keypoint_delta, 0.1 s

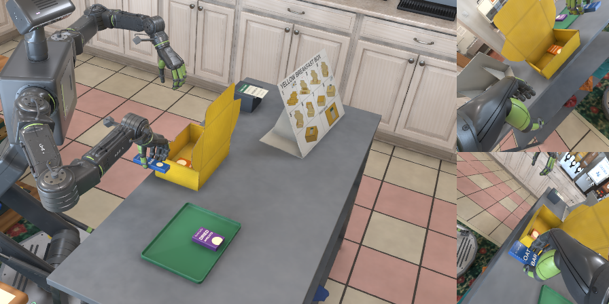R -170 1000 1326, 1 100 0, 39 0 92, 30, tips 15 23 124, 21 68 125, 4 68 125, -13 67 122, -27 64 109. L -150 955 1769, -1 100 -1, -76 0 65, 52, tips 15 -13 124, 21 -80 126, 4 -80 125, -12 -81 121, -27 -83 110. Base. Camera 1946, 5 58 81, 100 -8 0

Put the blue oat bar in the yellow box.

R531497545506499513495499486t500512497i500494499m500497499r500498499l500500500 L501500501496500502503500496t500500500i500500500m500499500r500500500 B500500500
